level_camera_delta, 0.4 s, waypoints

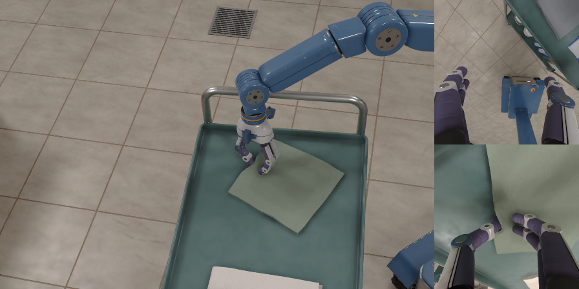R -4 1433 1126, 1 98 -18, 85 -11 -52, 17, tips 0 -17 143, 12 17 145, -12 17 145. L 348 1436 606, 0 100 0, -53 0 85, 126, tips 0 75 145, 12 -74 147, -12 -74 147. Camera 2261, -6 77 64, 100 7 0

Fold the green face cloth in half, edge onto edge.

R502500498517499503485t500508499i500492498m500494498 L501500500500500500500
